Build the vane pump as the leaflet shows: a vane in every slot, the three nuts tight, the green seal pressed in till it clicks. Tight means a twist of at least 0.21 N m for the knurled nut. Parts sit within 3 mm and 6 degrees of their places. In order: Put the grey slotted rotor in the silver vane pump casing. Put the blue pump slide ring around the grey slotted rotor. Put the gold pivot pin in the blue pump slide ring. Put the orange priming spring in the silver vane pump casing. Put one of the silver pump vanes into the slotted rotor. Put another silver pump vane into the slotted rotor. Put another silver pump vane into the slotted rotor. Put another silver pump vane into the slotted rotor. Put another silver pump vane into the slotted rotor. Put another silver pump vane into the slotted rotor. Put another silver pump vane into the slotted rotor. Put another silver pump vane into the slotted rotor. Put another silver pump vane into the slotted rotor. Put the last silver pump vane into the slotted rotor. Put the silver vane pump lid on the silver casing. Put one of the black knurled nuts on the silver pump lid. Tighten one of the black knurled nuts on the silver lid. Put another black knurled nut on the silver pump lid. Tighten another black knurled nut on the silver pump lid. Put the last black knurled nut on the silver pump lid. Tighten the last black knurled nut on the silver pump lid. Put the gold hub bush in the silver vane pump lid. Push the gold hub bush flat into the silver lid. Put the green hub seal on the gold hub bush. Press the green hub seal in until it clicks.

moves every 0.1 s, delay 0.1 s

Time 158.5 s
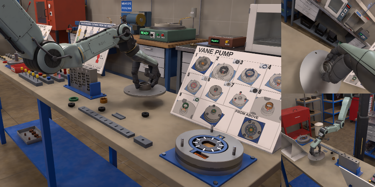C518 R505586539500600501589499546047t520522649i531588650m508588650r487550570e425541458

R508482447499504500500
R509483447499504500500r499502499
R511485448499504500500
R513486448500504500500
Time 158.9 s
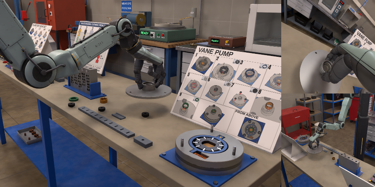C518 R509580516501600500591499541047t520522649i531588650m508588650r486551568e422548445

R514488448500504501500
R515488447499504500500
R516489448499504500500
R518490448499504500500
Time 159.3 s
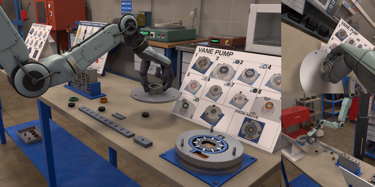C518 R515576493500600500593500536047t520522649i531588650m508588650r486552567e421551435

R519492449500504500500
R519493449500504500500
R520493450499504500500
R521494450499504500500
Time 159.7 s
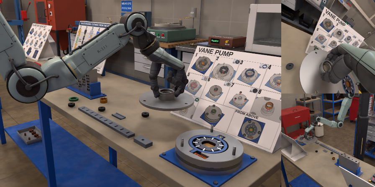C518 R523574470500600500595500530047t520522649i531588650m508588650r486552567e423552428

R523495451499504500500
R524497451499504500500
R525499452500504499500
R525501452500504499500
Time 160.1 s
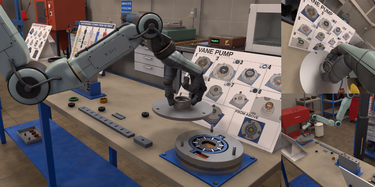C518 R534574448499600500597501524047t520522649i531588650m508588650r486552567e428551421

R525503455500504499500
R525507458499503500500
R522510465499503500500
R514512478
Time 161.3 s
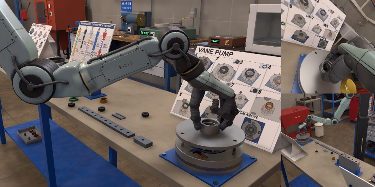C518 R548582424500600500598500517047t520522649i531588650m508588650r486552567e436547413

hold
R499496500
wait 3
R499499500
R499501500
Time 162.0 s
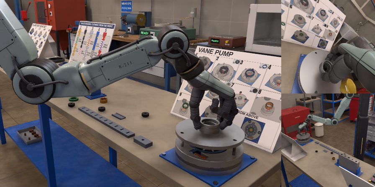C518 R548581424500600500598500517047t520522649i531588650m508588650r486552567e436547413

R499503499500501500500
R500502499
R499502500
R499502500
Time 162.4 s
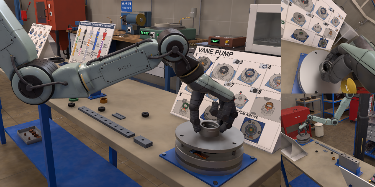C518 R548584424500600500599500517047t520522649i531588650m508588650r486552567e435548413

R499503500
R499504500
R499503500
R499502500
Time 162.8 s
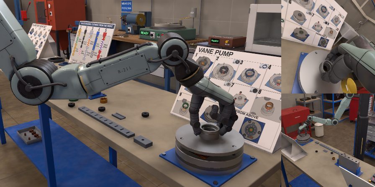C518 R548586424500600500599500516047t520522649i531588650m507588650r486552567e435548413

R499502500
R499503500
R499503500
hold
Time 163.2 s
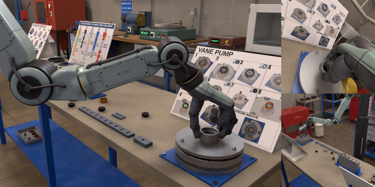C518 R548588424500600500599500516047t520522649i531588650m507588650r486552567e434548413

R499498500
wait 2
R499499500t502523495i499488497m500488496
Rt501509499i499495499m500495499
Rt500499500i500501500m500501500
hold
Ri500501500m500501500
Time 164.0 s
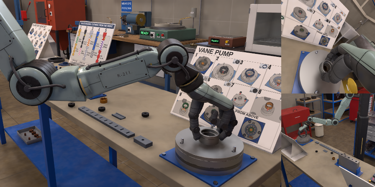C518 R548589424500600500599500516050t520520649i531589650m507590650r486552567e434548413

Rt500499500
Rt500498500i500502500m500502500
Rt500494500i500506500m500506500r500499503
Rt500493500i500510500m500510499r500499506
Rt500495500i500507500m501507500r500499506
Rt500498500m501503500r500499506
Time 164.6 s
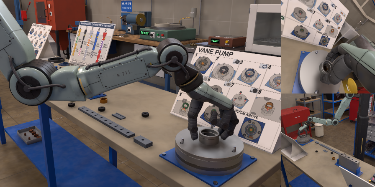C518 R548589424500600500599500517065t520514649i531598650m508598650r486551572e434548413

Rr501498505
Ri500499500r501498505
R499495500
R499489500r500499502
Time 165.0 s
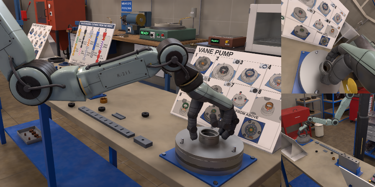C518 R548589424500600500599500517067t520513649i531599650m508599650r487549578e434548413

R500487500
R501488500
R500493500
hold
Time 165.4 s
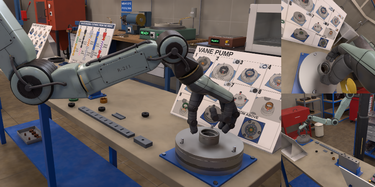C518 R548584424500600500599500517067t520513649i531598650m508599650r487548579e435548413

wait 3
R501500500
hold
hold
R500501500
hold
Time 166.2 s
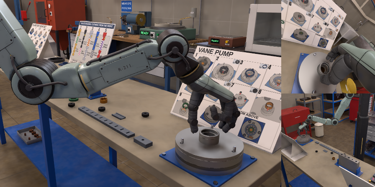C518 R548584424500600500599500517067t520513649i531598650m508599650r487548579e435548413

R500500500
R498496503500499500500t500503500i500497500m500496500
R493488508500496500500t500506500i500494500m500493500
R484484516500492500500t500509500i500491500m500490500
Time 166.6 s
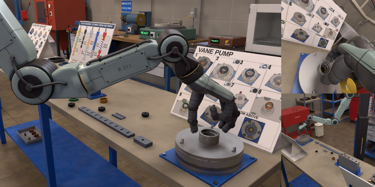C518 R547583424500600500599500517066t520513649i531598650m508599650r487548579e435548413

R474486527500487500500t500510500i500495500m500494500
R467490534500483500500t500504500i500494500m500494500
R465494536500482501500t500503500
R464497538500481501500t500501499m500498499
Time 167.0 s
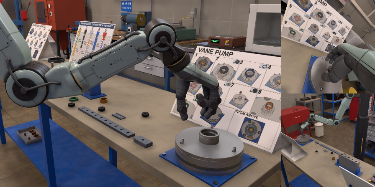C518 R537577435501600500594499535047t520523649i531590650m508589650r487548579e430550415

R465499538500481501500t500508499i500495499m500496499r500500498
R464501537501481501500t500502500i500499500m500500499r500500501
R464502537501481501500r500500501
R464503538500482501500i500502500m500501500
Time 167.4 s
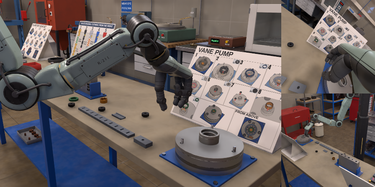C518 R522576452501600499580500560038t520528648i531585650m508585649r487548579e422553418

R464504538500482501500
R464505538501481501500
R465506537501481501500
R465507537500482501500
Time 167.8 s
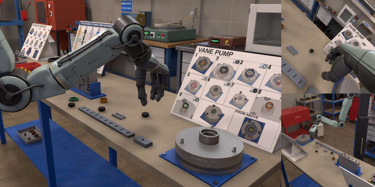C518 R506578469501600499560500580041t520526649i531587650m508586649r487548580e415555420

R464507537500482501500
R464508537501481501500
R464508538501481501500
R465510537501482501500
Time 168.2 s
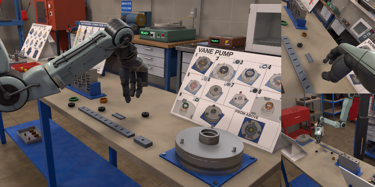C518 R490581485501600499535500594041t520526649i531587650m508586649r487548580e411556423

R465511537501482501500
R464513537500481501500
R464514537500481501500
R466516536501483501500
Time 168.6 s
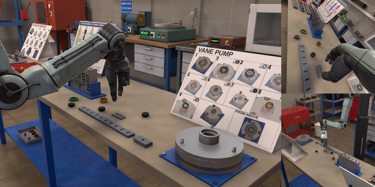C518 R474586502501600499507501600041t520526649i531587650m508586649r487548580e409556427

R469519534501484501500
R475521527501487501500
R484520516501492500500
R492515508501496500500
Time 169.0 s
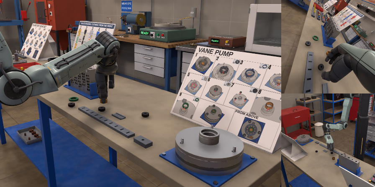C518 R461594516500600499483501598041t520526649i531587650m508586649r487548580e409556432

hold
hold
R500500500
hold
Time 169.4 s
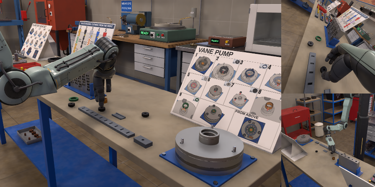C518 R458598518500600499479501598041t520526649i531587650m508586649r487548580e408556432

hold
R502507499
R503515498
R501517498
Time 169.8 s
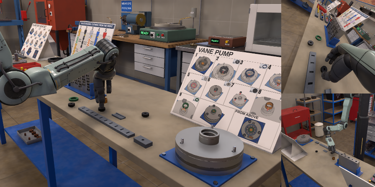C518 R459600518500600500479500598041t520526649i531587650m508586649r487548580e408556432

R500513499
R500507500
R500502500
hold
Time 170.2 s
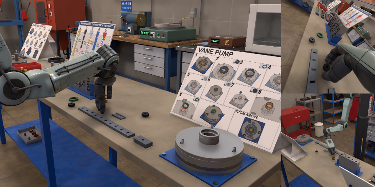C518 R459605518500600500479500598041t520526649i531587650m508586649r487548580e408556431

hold
R500500500t500503500i500499500m500499501
Rt500506500i500495500m500496501
Rm500495500
Rt500505500i500495500m500494500
Rt500504500i500495500m500494500
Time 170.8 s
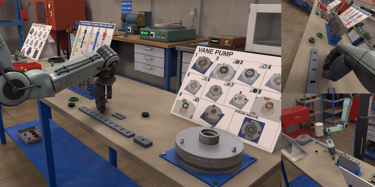C518 R459605518500600500479500598032t520531649i531582650m508582650r487548580e408556431

Rt500504500i500495500m500495500
Rt499505500i500495500m500494500
Rt499500500i500495500m500494500
Ri500495500m500499500
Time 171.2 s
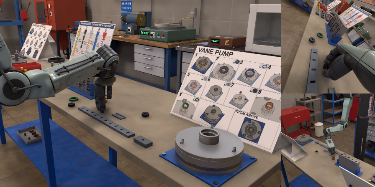C518 R459605518500600500479500598023t520534649i531577650m508577651r487548580e408556431

Rt500505499i500499500m500498499r500500499
Rt501511497i499500499m500497498r500501497
Rt501513497i499499499m499496498r500500496
R501498499t501509498
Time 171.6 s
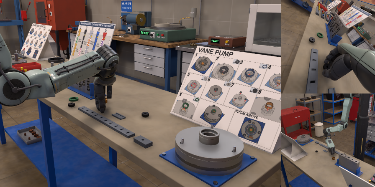C518 R459605518500600500479500598022t520535649i531576650m509576651r487549578e408556431

R503490496i500496499r500500497
R507481490m500495498r500500497
R516476478r500500497
R524476468r500500497
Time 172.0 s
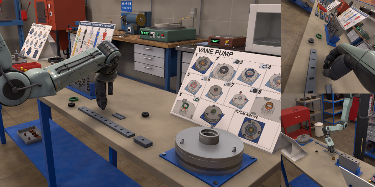C518 R461599514500600500479500598021t520536649i531576650m508576650r487549574e408556431

R528479462t500509498i499496499m500495498r500501497
R529482460t500510498m500494498r500501497
R529485459i499495499r500501497
R530486458r500501497
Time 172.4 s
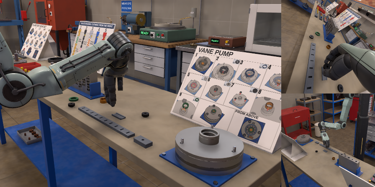C518 R474590497500600501479499598021t520536649i531576650m508576650r487549570e412555427

R531487458499501500500t501511497r500501498
R531489458r500502499
R531490457
R531490457
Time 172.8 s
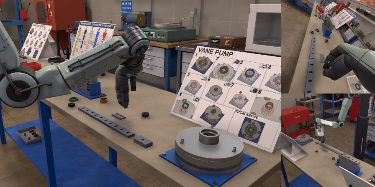C518 R487585479500600501480499598021t520536649i531576650m508576650r487551568e419554424

R531491457499501500500
R531493457
R531493457
R531494457
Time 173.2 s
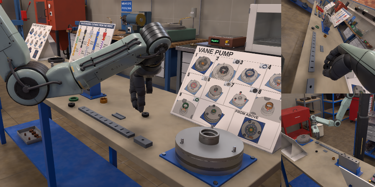C518 R500581459500600501481499598021t520536649i531576650m508576650r487552568e429551419

R531495457
R531496457499501500500
R531498457
R531501458
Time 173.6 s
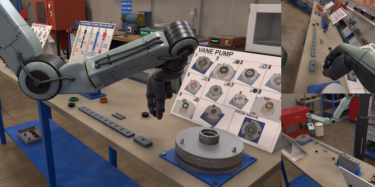C518 R514580440500600501482499598021t520536649i531576650m508576650r487552568e440545412

R529505460
R526508463
R518511474499501499500
R510513486
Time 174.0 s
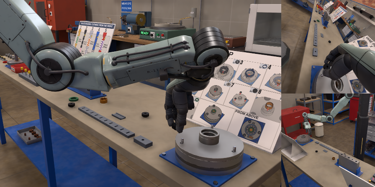C518 R526582423500600501482499598021t520536649i531576650m508576650r487552568e452536405

R504508495
hold
Rt500509498i499496499m500495498r500500499
Rt500507498
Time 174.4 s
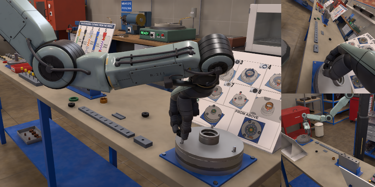C518 R528585421500600500483500598021t520536649i531576650m508576650r487552568e454535403

R500501500
R500504498m500496498r500500501
R500507497i500497499
R500508497
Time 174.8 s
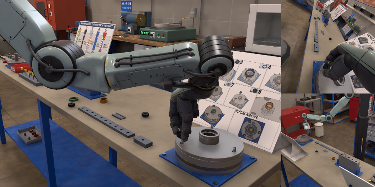C518 R528587420500600500483500598022t520535649i531576650m508576650r487552568e453535403

R500507499500502500500
R500505500500514500500
R499502500500527500500t501509499m500495499
R498500499500533500500t502510498i499496499r500500499
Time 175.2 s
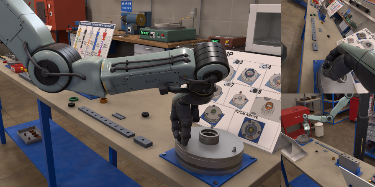C518 R528589420500600500497500600021t519535649i531575650m508577650r487552568e451537403

R499500499501532500500t503511498m499494498
R499500500501520500500m499492497
R499500500500507499500i499495498
hold
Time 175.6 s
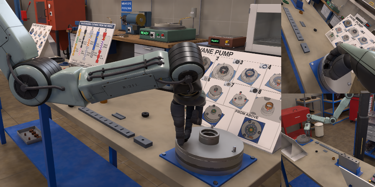C518 R528589420500600500534500594021t519536649i531576650m508577650r487552567e439545403

hold
Rt501506498i499497499m500495498
Rt500502500i500499500m500498500
Rt500499500i500501500m500501500
hold
Rt500499500i500501500m500501500
Ri500501500m500501500
Rt500497500i500503500m500503500
Rt501493500i500506500m500507499r500499503
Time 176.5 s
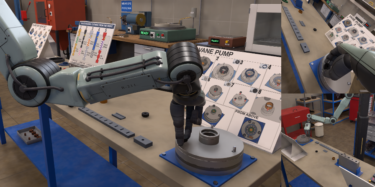C518 R528589420501600500534500594025t519534649i531578650m508579651r487552567e438545403

Rt501491500i500509500m500510499r500499506
R500500500t501492499i500508500m500507499r500499507
Rt500495500m500503500r500499507
Rt500498500r500499506
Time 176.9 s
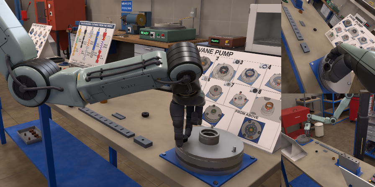C518 R528589420501600500534500594044t520525649i531588650m508589650r487551574e438545403

R500500500500498501500r500498505
R500500500500486501500
R500500500500473500500
R501500500500467500500
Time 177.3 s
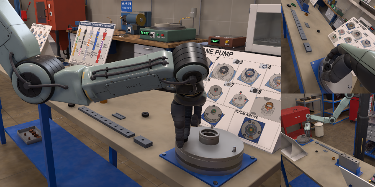C518 R528589420500600500519500598045t519524649i531589650m508588650r487548579e441544403

R501500502500468500500
R499499510500481500500
R498500516500494500500
R498500512
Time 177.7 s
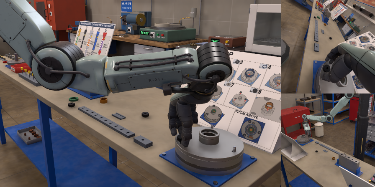C518 R528590423500600500483500598046t519523649i531589650m508588650r487548580e453535403

hold
Rt500507499
R500501501t500509499
R498501502t500510499
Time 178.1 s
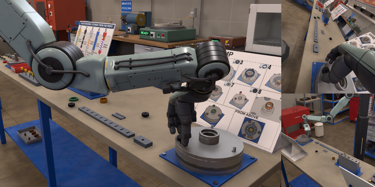C518 R527590424500600500482500598051t520518649i531589650m508588650r487548580e452536405

R492500504t500511499
R486500507t500512499
R487501515t501513498
R493501522t501515498
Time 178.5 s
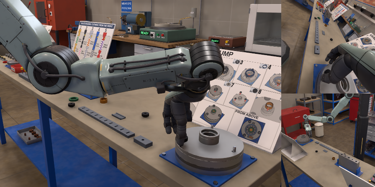C518 R524590425500600500483500598051t520518649i531589650m508588650r487548580e449538405

R504500524t498515498
R514500519t496507499
R518500506t498498500
R517500492t499493501
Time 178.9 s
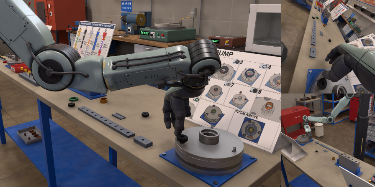C518 R526590434500600500482500598037t520532647i531589650m508588650r487548580e450538409

R512499482500500500500t500492501
R506500478
R496501479t502487502
R486502483t505486502
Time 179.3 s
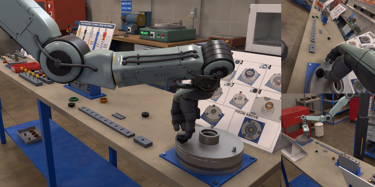C518 R531589428500600500482500598036t514533647i531589650m508588650r487548580e456533406

R479501490t510488502
R477501501t513495502
R483501515t510502501
R493501523t505504500
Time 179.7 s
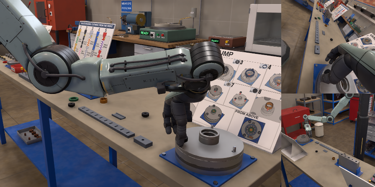C518 R523590426500600500482500598053t522516649i531589650m508588650r487548580e450538405

R505501522t499506500
R513500516t496507499
R518500505t494505499
R520500492t492502499
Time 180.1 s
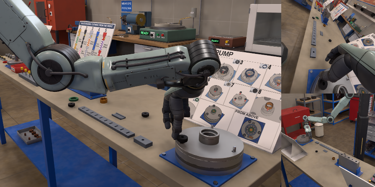C518 R526590434500600499483500599044t527525649i531589650m508588650r487548580e450538409

R515501482t490498500
R508501476t490492501
R496502477t494487502
R486502481t500484503
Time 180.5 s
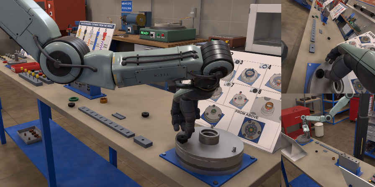C518 R531590428500600500482500598035t513534647i531589650m508588650r487548580e456533407

R480501490t505487502
R478501501t509494501
R484501514t511501501
R492501522t510506501
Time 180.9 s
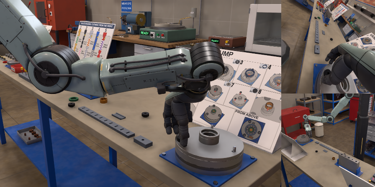C518 R524590425500600500483500598057t514512649i531589650m508588650r487548580e450538405

R503501523t507512500
R512501519t500516499
R518500507t496513499
R521500493t494508499
